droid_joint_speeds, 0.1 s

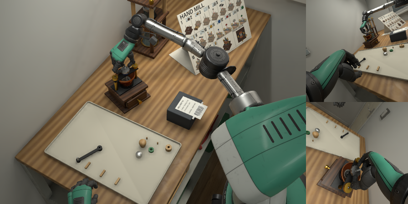R joints 119 53 -96 42 125 -86 -65, 622 -429 1017, 2 -1 -100, 55 84 0, 20, tips 17 20 106, 18 66 108, 6 44 73, -10 41 65, -21 40 59. L joints 67 48 -43 94 115 -57 -35, 564 85 967, 1 -55 -83, -41 76 -51, 16, tips 15 -32 124, 21 -62 125, 4 -62 125, -13 -63 122, -28 -65 109. Torso joints 174. Base. Camera 256 473 2004, 16 -61 -78, -97 -25 -1

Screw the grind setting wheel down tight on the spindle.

[-0.01, -0.02, 0.00, -0.03, 0.00, 0.00, -0.01, 0.96, 0.000, 0.000, 0.000, 0.000, 0.000, 0.000, 0.000, 0.001, -0.012, 0.000, 0.000, 0.000, 0.008, 0.001, -0.011, 0.00, -0.01, 0.00, -0.01, 0.00, 0.00, 0.00, 0.84, 0.000, 0.000, 0.000, 0.000, 0.000, 0.000, 0.000, 0.000, 0.000, 0.000, 0.000, 0.000, 0.000, 0.000, 0.000, 0.000, 0.000, 0.000, 0.00]
